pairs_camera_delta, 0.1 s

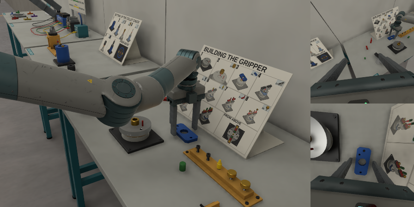R 106 93 1029, 0 90 43, 89 -19 41, 80. L -418 -390 1175, 74 53 42, 15 47 -87, 128. Base. Camera 1353, 0 -90 -43

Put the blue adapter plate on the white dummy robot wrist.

R: position x=+1 y=+9 z=+5 rotation rx=+0.1 ry=+0.2 rz=-0.2 | L: position x=+0 y=+0 z=+0 rotation rx=+0.1 ry=+0.0 rz=+0.0 | base forward=+0 left=+0 turn_left=+0.0
